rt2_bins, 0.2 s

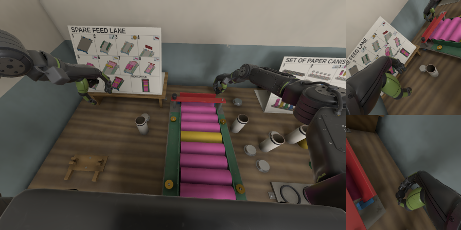R 675 -240 65, 0 0 -100, 87 49 0, 17, tips 15 30 124, 24 62 126, 6 62 124, -9 41 57, -21 41 52. L 393 270 289, -1 0 -100, -91 42 1, 48, tips 15 -15 124, 24 -78 125, 6 -78 126, -10 -40 66, -21 -39 60. Base. Head 3 55. Camera 96 5 612, 57 3 -82, 5 -100 0

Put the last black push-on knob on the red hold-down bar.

0 122 129 162 128 130 128 248 129 129 127 128 128 128 128 128 128 127 129 128 128 128 128 128 128 128 128 128 128 127 128 128 128 128 128 128 128 128 128 128 128 128 128 128 128 128 128 128 128 128
